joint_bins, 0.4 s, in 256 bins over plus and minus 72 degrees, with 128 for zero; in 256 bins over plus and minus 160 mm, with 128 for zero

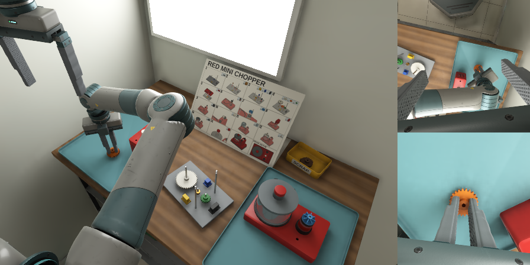R joints 99 6 -106 87 -80 76 46, 602 58 33, 0 0 -100, 52 -85 0, 17. L joints 135 14 -84 88 -45 105 -97, 435 1 461, 0 0 -100, 0 100 0, 128. Torso joints 653. Camera 48 -456 803, 68 19 -71, 27 -96 0

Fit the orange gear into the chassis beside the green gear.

136 132 134 131 135 136 125 15 128 128 128 128 128 128 128 255 128
